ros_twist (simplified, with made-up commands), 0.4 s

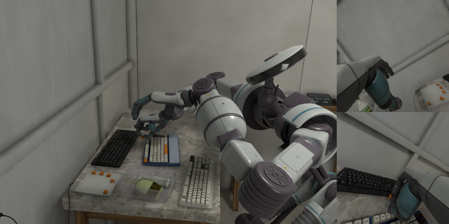R 606 -517 87, 29 -13 -95, 63 -72 30, 1, tips 24 41 134, 27 70 136, 9 55 79. L 677 -2 384, 49 -19 -85, -80 30 -52, 77, tips 21 -9 153, 30 -107 154, 6 -107 154. Base. Camera 925 1209 873, -25 -91 -34, -97 26 1

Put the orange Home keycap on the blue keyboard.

right_twist: {linear: {x: -0.125, y: -0.190, z: -0.023}, angular: {x: 0.04, y: 0.46, z: 0.65}}
right_gripper: {position: 0.000}
right_thumb: {thumb_x: 0.000, thumb_y: 0.000, thumb_z: 0.000}
right_index: {index_x: 0.000, index_y: 0.000, index_z: 0.000}
right_middle: {middle_x: 0.000, middle_y: 0.000, middle_z: 0.000}
left_twist: {linear: {x: 0.000, y: 0.000, z: 0.000}, angular: {x: 0.00, y: 0.00, z: 0.00}}
left_gripper: {position: 0.078}
left_thumb: {thumb_x: 0.000, thumb_y: 0.000, thumb_z: 0.000}
left_index: {index_x: 0.000, index_y: 0.000, index_z: 0.000}
left_middle: {middle_x: 0.000, middle_y: 0.000, middle_z: 0.000}
cmd_vel: {linear: {x: 0.000, y: 0.000}, angular: {z: 0.000}}
